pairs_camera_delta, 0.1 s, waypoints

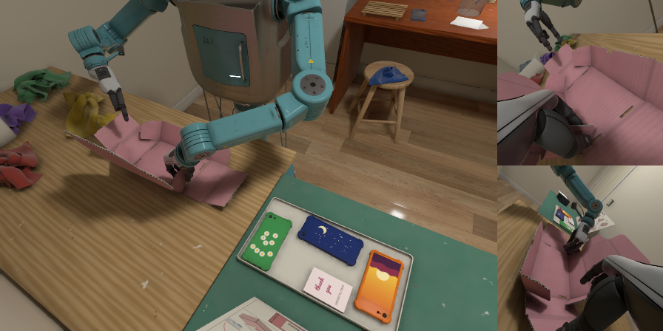R -392 -170 892, 10 77 64, 49 52 -70, 54, tips 15 -1 125, 15 94 125, 6 43 74. L -183 33 823, 6 66 75, 88 32 -36, 0, tips 15 -38 123, 18 -51 125, 5 -52 124. Base. Camera 664, -6 -66 -75

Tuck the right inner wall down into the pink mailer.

R: position x=-41 y=-11 z=+15 rotation rx=+0.8 ry=+7.7 rz=+4.8 thumb thumb_x=+0 thumb_y=+0 thumb_z=+0 index index_x=+0 index_y=-1 index_z=+0 middle middle_x=+0 middle_y=+0 middle_z=+0 | L: position x=+0 y=+2 z=+1 rotation rx=+0.1 ry=+0.1 rz=-0.1 thumb thumb_x=+2 thumb_y=-13 thumb_z=-5 index index_x=+1 index_y=+12 index_z=-5 middle middle_x=+0 middle_y=+2 middle_z=-1 | base forward=+0 left=+0 turn_left=+0.0
